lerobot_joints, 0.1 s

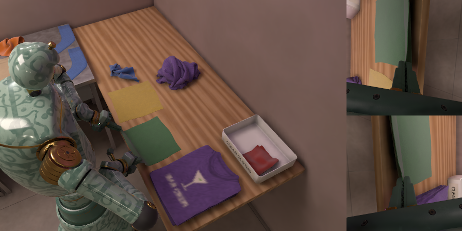R joints 57 46 -116 135 4 -86 34, 323 -108 853, 68 34 -65, 63 17 75, 2. L joints 23 53 -84 137 -3 -75 10, 303 120 852, 68 -33 -65, -64 16 -75, 2. Torso joints 357. Base. Camera 192 -804 1984, 27 58 -77, 89 -45 -3
{"right_j1.pos": 56.5, "right_j2.pos": 46.2, "right_j3.pos": -116.5, "right_j4.pos": 135.1, "right_j5.pos": 3.6, "right_j6.pos": -85.6, "right_j7.pos": 33.7, "right_grip.pos": 2, "left_j1.pos": 23.2, "left_j2.pos": 52.8, "left_j3.pos": -84.0, "left_j4.pos": 137.2, "left_j5.pos": -2.8, "left_j6.pos": -75.2, "left_j7.pos": 10.3, "left_grip.pos": 2, "t1.pos": 356.8, "forward.pos": 0.0, "left.pos": 0.0, "turn_left.pos": 0.0}

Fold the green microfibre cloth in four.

{"right_j1.pos": 63.4, "right_j2.pos": 47.1, "right_j3.pos": -114.6, "right_j4.pos": 137.1, "right_j5.pos": 16.4, "right_j6.pos": -81.4, "right_j7.pos": 30.6, "right_grip.pos": 0, "left_j1.pos": 28.8, "left_j2.pos": 53.1, "left_j3.pos": -81.0, "left_j4.pos": 139.8, "left_j5.pos": 14.5, "left_j6.pos": -78.1, "left_j7.pos": 7.2, "left_grip.pos": 0, "t1.pos": 357.0, "forward.pos": 0.0, "left.pos": 0.1, "turn_left.pos": 0.0}
